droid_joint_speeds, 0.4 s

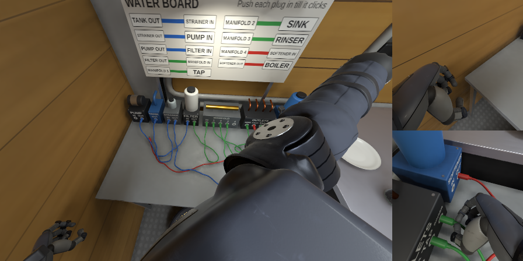R joints 37 99 -116 96 17 -34 -142, 135 -702 37, 51 -21 -83, -72 -64 -27, 0, tips 17 36 107, 19 53 108, 7 44 64, -10 41 57, -21 41 52. L joints -32 37 5 139 23 -56 59, 366 245 152, 18 -47 -87, -93 -37 0, 14, tips 17 -27 106, 17 -67 108, 7 -43 75, -10 -40 66, -22 -39 59. Torso joints 802. Base. Head -43 54. Camera 99 -46 704, 43 -40 -81, -68 -73 0

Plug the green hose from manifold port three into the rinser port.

[0.06, 0.06, -0.13, 0.12, -0.18, -0.06, 0.17, 1.00, 0.000, 0.000, 0.000, 0.000, 0.000, 0.000, 0.000, 0.000, 0.000, -0.002, 0.002, -0.002, -0.001, 0.003, -0.003, -0.05, 0.01, 0.03, 0.01, 0.02, 0.04, -0.01, 0.86, 0.000, 0.000, 0.000, 0.000, 0.000, 0.000, 0.000, 0.000, 0.000, 0.000, 0.000, 0.000, 0.000, 0.000, 0.000, 0.001, 0.001, 0.000, 0.008, 0.00, 0.00]
